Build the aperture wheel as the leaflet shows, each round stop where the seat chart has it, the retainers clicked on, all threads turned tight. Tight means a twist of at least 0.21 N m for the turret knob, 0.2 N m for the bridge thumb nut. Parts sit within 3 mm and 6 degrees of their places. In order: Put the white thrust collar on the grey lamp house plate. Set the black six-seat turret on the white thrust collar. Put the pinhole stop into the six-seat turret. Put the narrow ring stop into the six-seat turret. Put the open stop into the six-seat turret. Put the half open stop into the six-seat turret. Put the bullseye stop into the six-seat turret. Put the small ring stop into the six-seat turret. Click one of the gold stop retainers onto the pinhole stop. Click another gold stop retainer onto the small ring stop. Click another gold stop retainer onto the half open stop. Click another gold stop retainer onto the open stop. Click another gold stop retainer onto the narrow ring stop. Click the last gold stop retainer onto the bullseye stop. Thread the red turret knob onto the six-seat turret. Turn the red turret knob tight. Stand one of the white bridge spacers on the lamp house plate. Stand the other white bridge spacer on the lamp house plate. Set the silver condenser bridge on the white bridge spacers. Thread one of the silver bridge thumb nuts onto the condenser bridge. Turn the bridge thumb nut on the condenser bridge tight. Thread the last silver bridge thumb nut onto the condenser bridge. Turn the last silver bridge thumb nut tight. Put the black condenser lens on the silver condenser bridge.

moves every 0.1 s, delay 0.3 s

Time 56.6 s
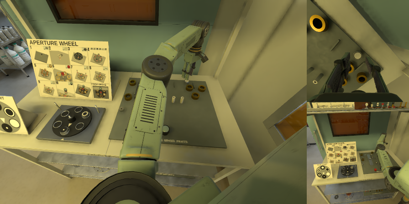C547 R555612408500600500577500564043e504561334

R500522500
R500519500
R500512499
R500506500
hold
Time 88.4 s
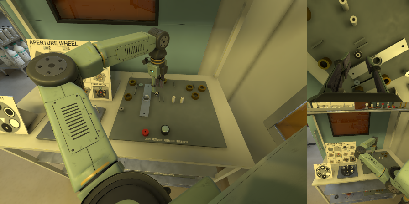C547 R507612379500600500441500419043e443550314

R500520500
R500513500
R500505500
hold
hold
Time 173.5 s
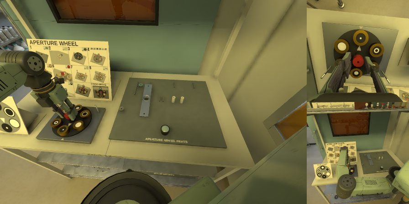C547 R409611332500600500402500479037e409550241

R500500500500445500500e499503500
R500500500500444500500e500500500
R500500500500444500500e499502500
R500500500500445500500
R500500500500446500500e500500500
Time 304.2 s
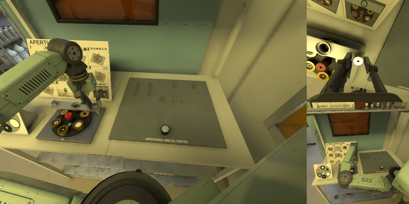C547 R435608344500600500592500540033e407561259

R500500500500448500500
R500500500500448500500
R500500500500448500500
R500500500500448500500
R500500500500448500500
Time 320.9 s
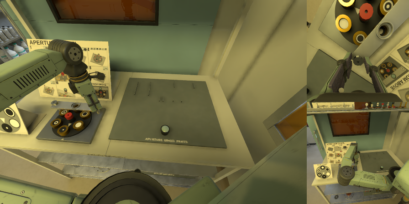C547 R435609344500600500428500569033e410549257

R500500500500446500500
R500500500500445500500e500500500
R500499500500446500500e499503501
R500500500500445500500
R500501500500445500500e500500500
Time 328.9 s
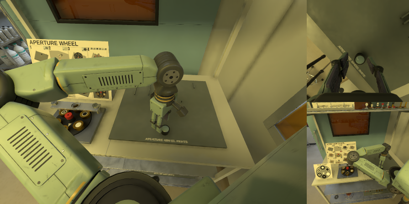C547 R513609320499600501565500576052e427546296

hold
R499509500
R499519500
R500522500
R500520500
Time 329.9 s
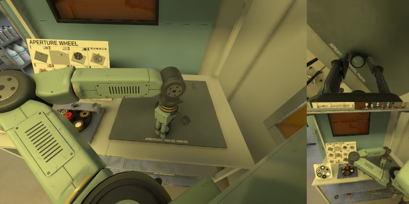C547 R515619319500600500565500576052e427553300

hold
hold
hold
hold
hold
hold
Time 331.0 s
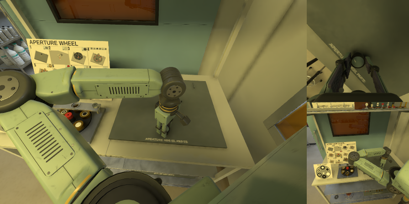C547 R515619319500600500565500576038e427553300

R480478505
R466479509
R456484512
R452490513
R449492514
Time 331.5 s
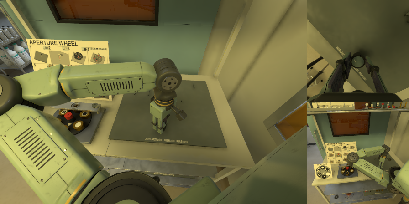C547 R507611322501600501565499576038e421552291

R448492513
R449492514
R450492514e490505472
R449492514e494491469
R449492514500500501500e496489472
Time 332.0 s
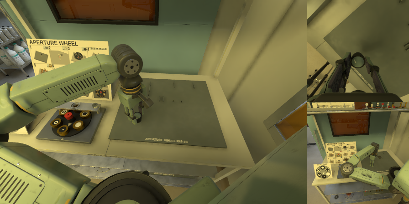C547 R480606329501600500565499576038e410559272

R449491514e497496479
R450492514e497500484
R449492514e501488485
R449492514e502486488
R449491514
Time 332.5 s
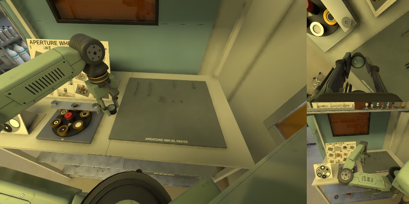C547 R453601336501600500565499576038e408557259

R449492514
R450493513
R452494513
R459499512
R467505510
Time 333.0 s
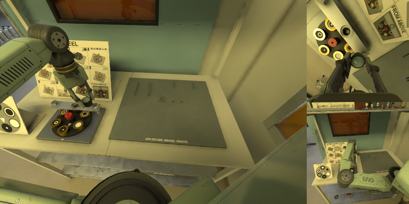C547 R425597343501600500565499576038e408555256

R480510506
R491511504
R497508502
R500503501
hold
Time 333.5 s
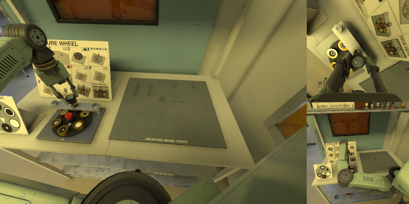C547 R410600347500600500565500576038e408558258

hold
R501507500
R502514499
R502514499
R501510500
R500505500
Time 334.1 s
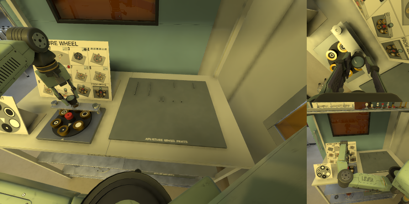C547 R410603347500600500565500576038e407559258

hold
hold
R500499500
R500493500
R500492500
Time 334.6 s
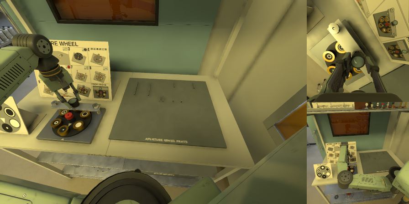C547 R410605347500600500565500576038e407560258

hold
hold
hold
R501503500
R502506501
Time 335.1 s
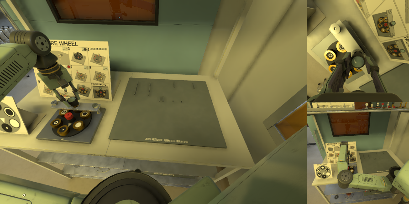C547 R410603347500600500565500576038e407559258

R501508501
R500507500
hold
R500506500499500500500
hold
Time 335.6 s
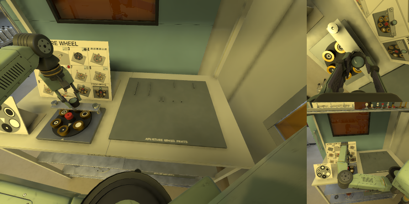C547 R411605347500600501565499576038e407560258

hold
R500503500
R500502500
R500501500
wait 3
R499501499
hold
R500501499
hold
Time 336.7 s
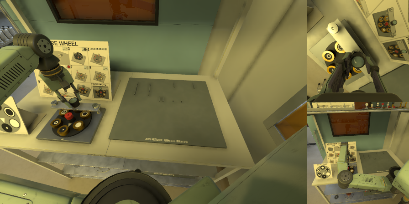C547 R411605347500600500565500576038e407560258

R501501500
hold
R501502501
hold
R500502501
hold
R499502501
hold
R499502500
R499502499
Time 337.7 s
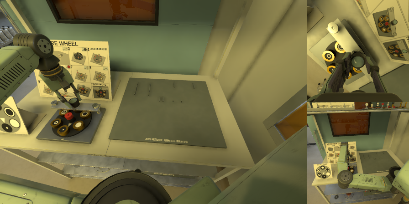C547 R411605347500600500566500576038e407560258

hold
R500502499
R501502499
hold
R501502500
R501502501
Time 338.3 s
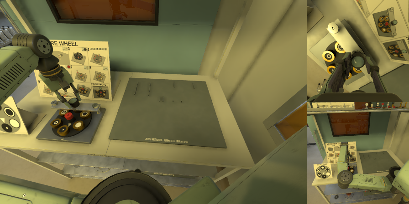C547 R411605347500600500565500576038e407560258

hold
R500503501
R499504500
R500505500
hold
R500505501
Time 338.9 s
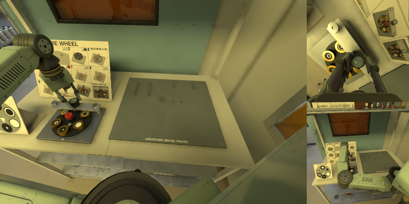C547 R411605347500600500565500576038e407560258

hold
hold
R500503501
R500501501
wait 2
R499501500
hold
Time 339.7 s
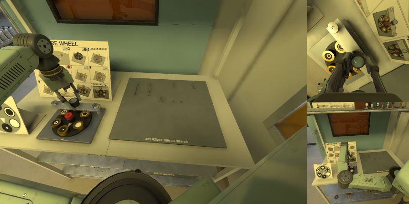C547 R411605347500600500565500576038e407560258

hold
R499501499
R500501499
hold
R502501500
hold
R501501501
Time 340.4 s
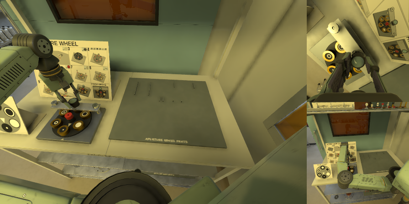C547 R411605347500600500565500576038e407560258

R501501502
R500501503
R499502502
R498502501
R497502500
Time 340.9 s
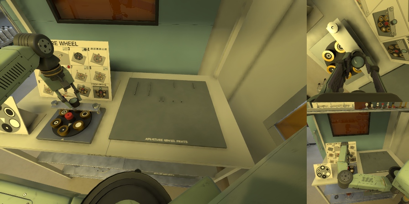C547 R411605347500600500565500576038e407560259

R497502499
R498502498
R500502497
R501502497
R502502498
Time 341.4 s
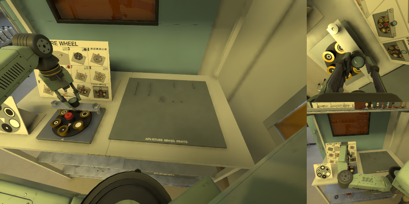C547 R410605347500600500565500576038e407560258

R503502500
R503502501
R502502502
R500502502
R498502501
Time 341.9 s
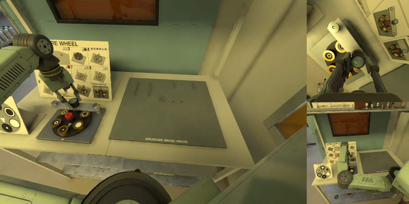C547 R411605347500600500565500576038e407560258

R498503500
R499505500
hold
hold
R499500500
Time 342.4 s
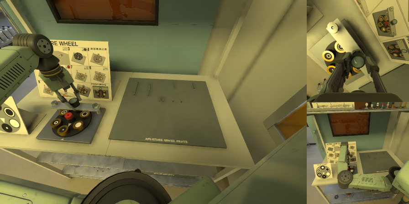C547 R411605347500600500566499576038e407560258

R499497500
R498497500
R497499500
R497504501
R499506501
R500504500
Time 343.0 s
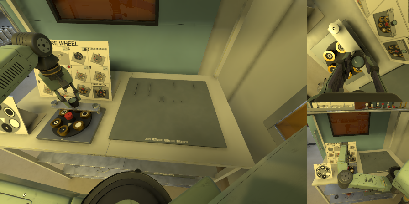C547 R410604347500600500565500576038e407560258

hold
hold
hold
R500500500500500500512
hold
hold
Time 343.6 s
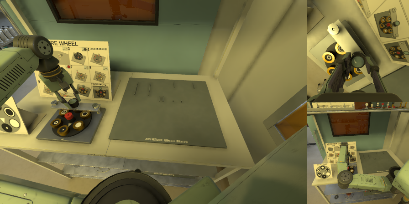C547 R410606347500600500565500576038e407561258

hold
hold
hold
R500495500
R500484500
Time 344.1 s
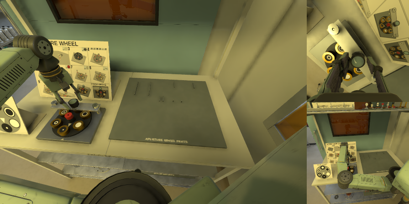C547 R410606347500600500565500576050e407561258

R500472500500500500520
R500462499
R500459492
R499460482
R497468473
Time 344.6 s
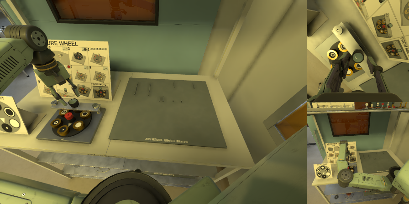C547 R410595347500600500565500576054e408555259

R497478468
R497486469
R498491476
R499495486
hold
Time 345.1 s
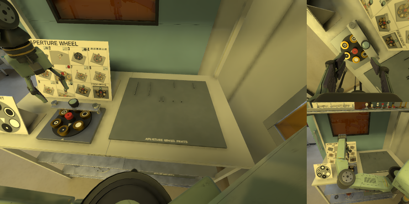C547 R409580333500600500565500576070e410549248

hold
hold
hold
hold
hold
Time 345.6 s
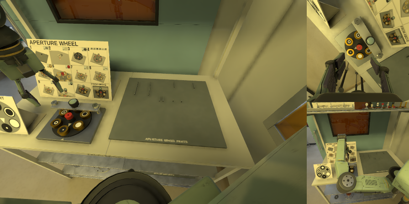C547 R408579330500600500565500576070e410549245

hold
hold
hold
hold
hold
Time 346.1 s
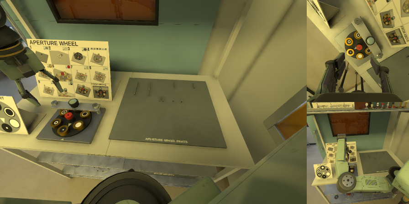C547 R408579330500600500565500576070e410549245

hold
hold
hold
hold
hold
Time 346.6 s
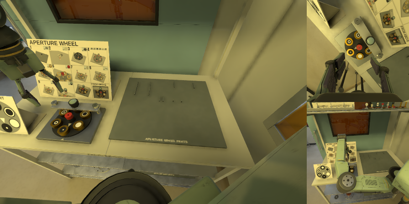C547 R408579330500600500565500576070e410549245

done
